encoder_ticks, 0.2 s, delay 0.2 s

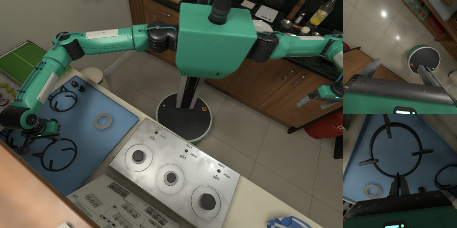R joints 71 80 -68 79 86 -92 -16, 529 -670 130, 0 -1 -100, 26 -97 1, 6. L joints 103 105 -81 130 -79 108 -154, 312 503 245, 0 0 -100, 0 -100 0, 110. Torso joints 610. Base. Camera 726 -186 833, -46 4 -89, -6 100 7
2853,2953,1273,2948,3021,998,1865,6,3216,3241,1125,3524,1153,3280,300,110,610,0,0,2048

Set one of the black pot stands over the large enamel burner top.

2869,2914,1304,3079,3023,942,2030,0,3216,3242,1125,3524,1152,3280,300,110,610,0,0,2048
